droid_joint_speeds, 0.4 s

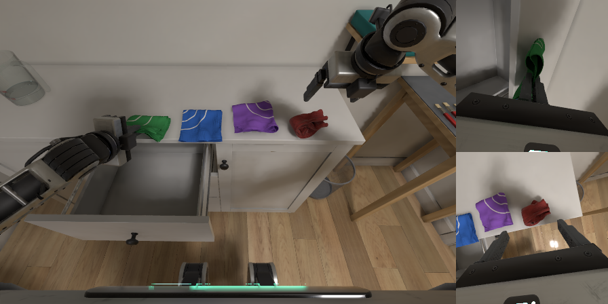R joints 59 53 -49 118 59 -97 52, 476 -242 970, 43 -1 -90, -2 -100 0, 100. L joints 2 54 -25 124 9 -51 139, 473 262 855, 84 -8 -54, 54 -6 84, 4. Torso joints 388. Base. Head 0 54. Camera 113 0 1251, 58 0 -81, 0 -100 0

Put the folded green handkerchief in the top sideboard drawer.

[0.00, 0.00, 0.00, 0.00, 0.00, 0.00, 0.00, 0.09, 0.55, 0.15, -0.07, 0.07, 0.90, -0.63, -0.30, 1.00, 0.000, 0.000, 0.000, 0.000, 0.00, 0.00]
